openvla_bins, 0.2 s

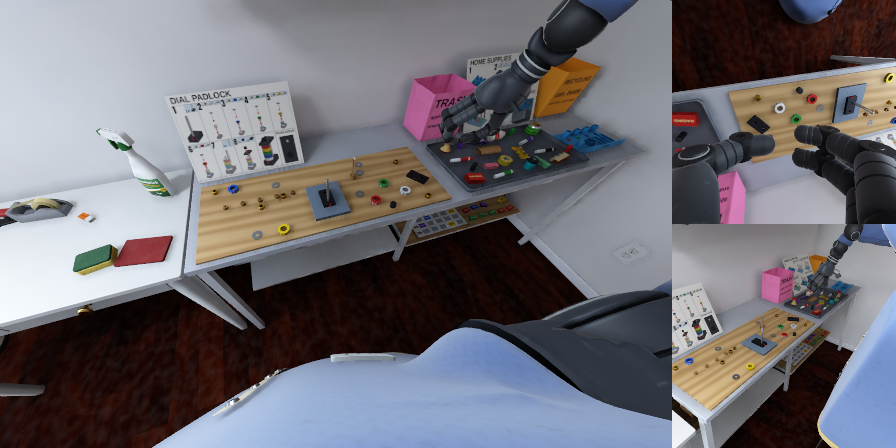R 317 -223 594, -28 40 87, -96 -3 -29, 20, tips 0 -22 158, 15 21 160, -15 21 160. Base. Camera 600, 0 -61 -79

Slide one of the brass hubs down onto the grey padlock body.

129 129 131 134 121 132 34 128 128 128 128 128 128 128 128 128 128 128 128
